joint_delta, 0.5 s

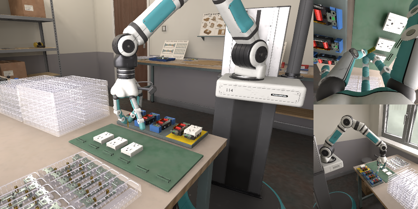R joints 38 33 98 0 49 12, 498 -343 827, 0 0 -100, 64 -77 0, 3, tips 0 -6 146, 112 -37 129, 7 9 147, -7 9 146, -112 -37 129. Torso joints 573. Base. Camera 1071 61 1103, -85 -43 -30, -45 89 0

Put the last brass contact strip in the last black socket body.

R632455575503475711497t500505498i499500500m497495496r503495497l500500500 B500500500
